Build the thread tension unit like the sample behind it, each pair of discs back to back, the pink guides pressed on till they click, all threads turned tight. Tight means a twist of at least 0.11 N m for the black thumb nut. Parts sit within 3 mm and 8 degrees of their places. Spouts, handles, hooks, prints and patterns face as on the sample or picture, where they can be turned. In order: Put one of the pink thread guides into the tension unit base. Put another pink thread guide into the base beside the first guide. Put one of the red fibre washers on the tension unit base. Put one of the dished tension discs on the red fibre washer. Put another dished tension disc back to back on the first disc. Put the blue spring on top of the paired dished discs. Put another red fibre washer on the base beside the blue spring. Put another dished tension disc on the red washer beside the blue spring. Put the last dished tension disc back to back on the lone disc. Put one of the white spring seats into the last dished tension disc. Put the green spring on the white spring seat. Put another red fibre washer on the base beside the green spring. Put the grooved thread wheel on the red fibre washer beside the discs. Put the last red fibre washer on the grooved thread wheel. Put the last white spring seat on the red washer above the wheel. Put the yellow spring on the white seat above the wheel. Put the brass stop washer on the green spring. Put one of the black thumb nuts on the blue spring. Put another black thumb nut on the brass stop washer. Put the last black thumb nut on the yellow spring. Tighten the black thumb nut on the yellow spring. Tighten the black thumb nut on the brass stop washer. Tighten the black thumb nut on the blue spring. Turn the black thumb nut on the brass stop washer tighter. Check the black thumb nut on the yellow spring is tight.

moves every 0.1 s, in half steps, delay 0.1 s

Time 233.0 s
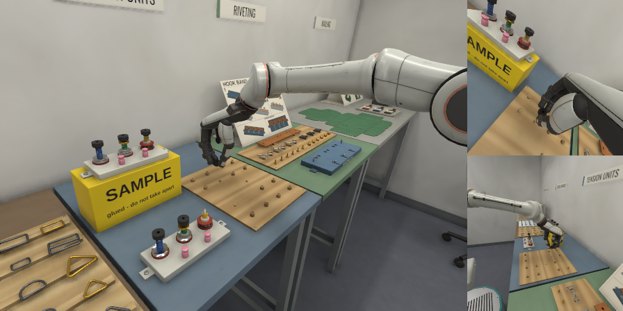C525 R488588421500600500419500559016t522548677i533586677m509585678r486560580l469560572e583512323

R493494397497488500500
R493494397497488500500
R495494398499490499500
R493494397499490499500
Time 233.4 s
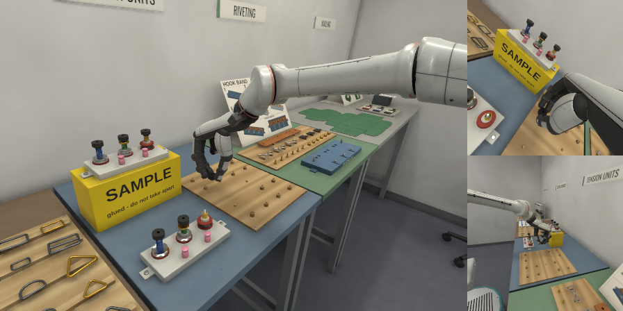C525 R486587398500600501414499552016t522548677i533586677m509585678r486561579l469560572e590507311

R493494400497490500500
R494496411497492500500
R496496427497494500500
R497498449
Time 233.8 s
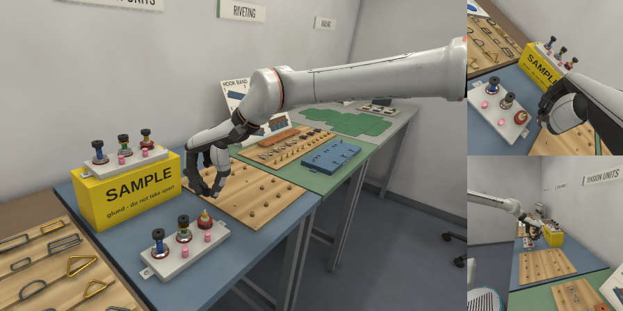C525 R485586380500600501412499547016t522548677i533586677m509585678r486561579l469560572e596505304

R500498467497498500500
R499498486
R501498496499498499500
hold
